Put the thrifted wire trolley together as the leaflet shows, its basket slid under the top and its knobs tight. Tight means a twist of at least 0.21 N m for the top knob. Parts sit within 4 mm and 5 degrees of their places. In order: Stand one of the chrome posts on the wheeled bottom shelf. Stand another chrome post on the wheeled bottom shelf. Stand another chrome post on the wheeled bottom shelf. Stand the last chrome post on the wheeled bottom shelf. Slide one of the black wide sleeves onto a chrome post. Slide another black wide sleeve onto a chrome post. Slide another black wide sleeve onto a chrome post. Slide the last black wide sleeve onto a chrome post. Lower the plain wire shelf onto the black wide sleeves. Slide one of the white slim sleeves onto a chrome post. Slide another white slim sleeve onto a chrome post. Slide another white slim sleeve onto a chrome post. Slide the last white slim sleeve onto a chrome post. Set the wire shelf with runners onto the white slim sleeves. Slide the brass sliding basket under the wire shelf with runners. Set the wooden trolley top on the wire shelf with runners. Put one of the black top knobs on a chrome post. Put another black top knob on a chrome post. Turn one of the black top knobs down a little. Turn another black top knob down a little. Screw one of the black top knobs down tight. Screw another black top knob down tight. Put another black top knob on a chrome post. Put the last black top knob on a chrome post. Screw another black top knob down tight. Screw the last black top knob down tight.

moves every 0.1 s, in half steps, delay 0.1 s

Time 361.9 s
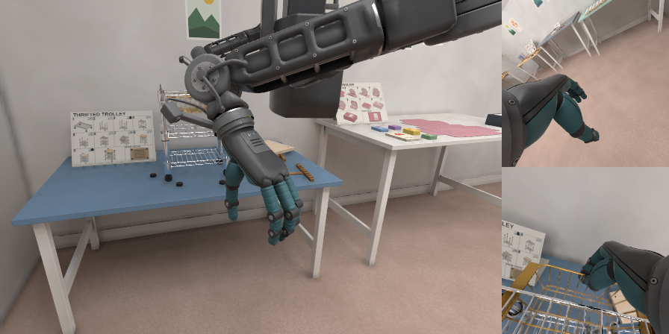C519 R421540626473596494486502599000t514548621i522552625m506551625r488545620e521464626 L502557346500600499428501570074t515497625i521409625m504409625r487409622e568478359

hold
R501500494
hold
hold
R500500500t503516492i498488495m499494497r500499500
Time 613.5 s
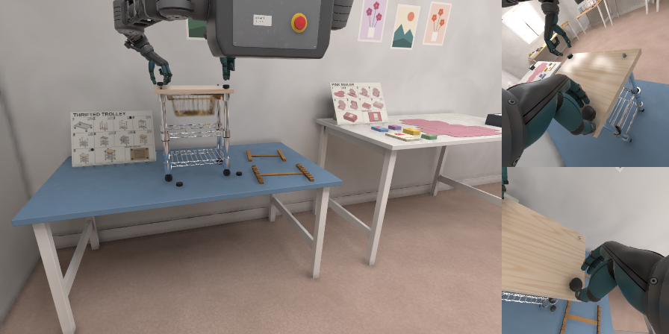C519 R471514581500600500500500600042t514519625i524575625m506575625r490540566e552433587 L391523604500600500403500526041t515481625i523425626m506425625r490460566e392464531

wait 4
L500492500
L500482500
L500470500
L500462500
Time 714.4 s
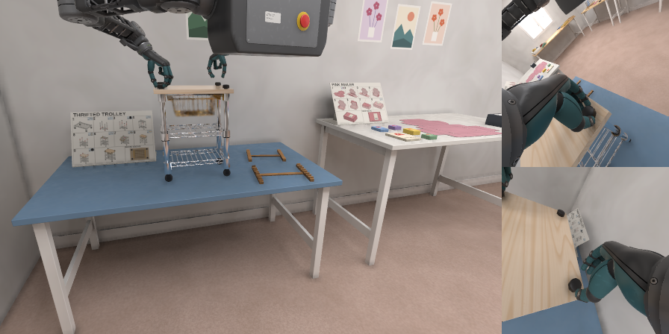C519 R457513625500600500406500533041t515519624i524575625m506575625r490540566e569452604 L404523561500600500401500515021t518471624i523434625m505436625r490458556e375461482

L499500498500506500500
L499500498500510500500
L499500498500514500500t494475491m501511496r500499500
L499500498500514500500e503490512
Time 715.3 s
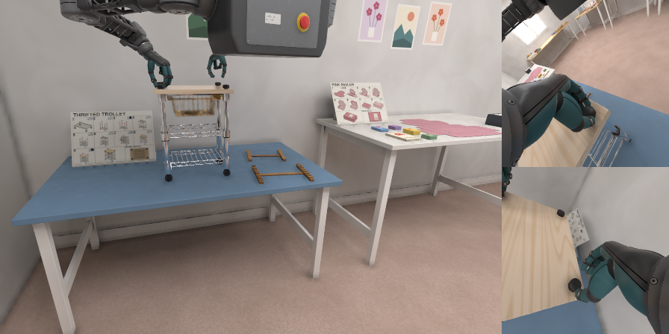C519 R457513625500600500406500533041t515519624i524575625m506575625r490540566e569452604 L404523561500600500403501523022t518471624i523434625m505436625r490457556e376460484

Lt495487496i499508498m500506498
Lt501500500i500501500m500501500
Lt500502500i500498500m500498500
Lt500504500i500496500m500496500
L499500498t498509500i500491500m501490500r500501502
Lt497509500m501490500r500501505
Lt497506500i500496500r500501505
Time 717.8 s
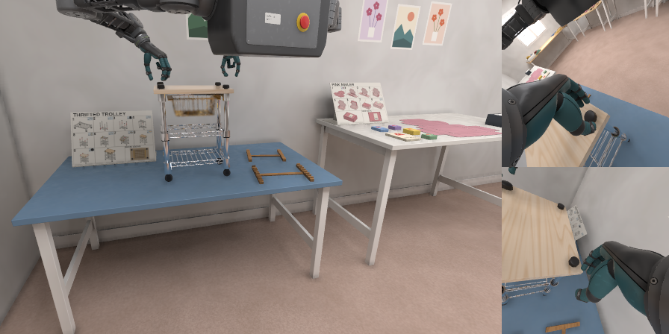C519 R477511626500600500406500535041t515519624i524575625m506575625r490540566e589453599 L401515558500600500403500524042t516482624i523425626m506425625r490459566e374458480

R638492509499504498500 L413480406498506501500
R638490509 L422484398498508501500
R639490506497504499500 L441486397500508500500
R636490505 L468486416500508500500
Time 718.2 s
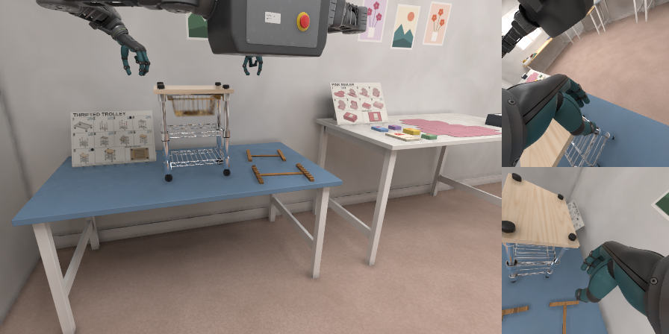C519 R505509628500600500407500538041t515519624i524575625m506575625r490540566e611455585 L385510540500600500404500528042t516482624i523425626m506425625r490459566e371456464

R624490506 L484486441
R594492504500502500500e546516436 L496490472e498490475
R563494504 L498496489
R530498502
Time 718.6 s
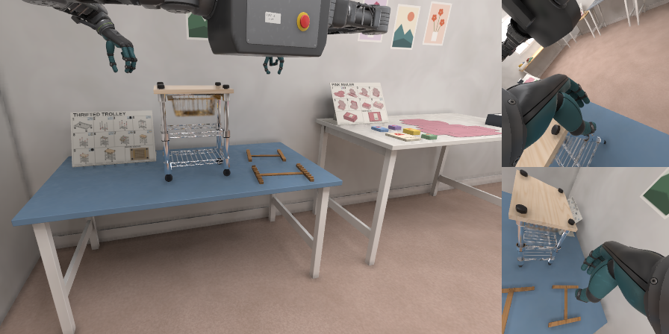C519 R529507629500600500408500539041t515519624i524575625m506575625r490540566e625457568 L381508527500600500405500532042t516482624i523425626m506425625r490459566e371455452

hold
R501500502
R500500500
hold
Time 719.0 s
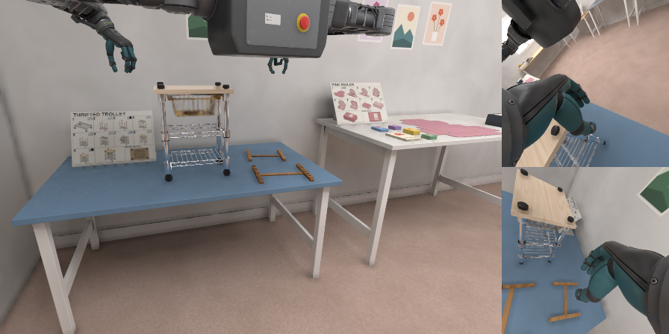C519 R533507629500600500408500540041t515519624i524575625m506575625r490540566e627458565 L381507527500600500405500532042t516482624i523425626m506425625r490459566e371455452

hold
hold
hold
hold
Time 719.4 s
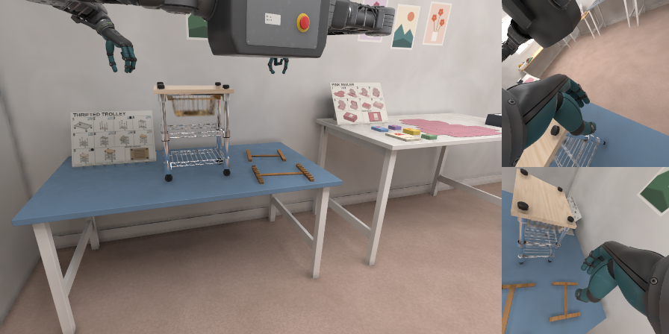C519 R533507629500600500408500540041t515519624i524575625m506575625r490540566e627458565 L381508527500600500405500532042t516482624i523425626m506425625r490459566e371455452

hold
hold
hold
hold
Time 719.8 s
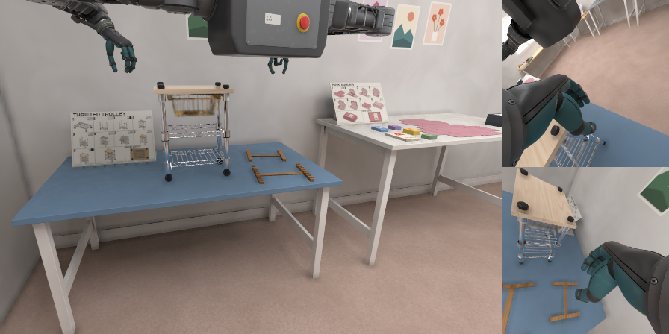C519 R533507629500600500408500540041t515519624i524575625m506575625r490540566e627458565 L381508527500600500405500532042t516482624i523425626m506425625r490459566e371455452

done
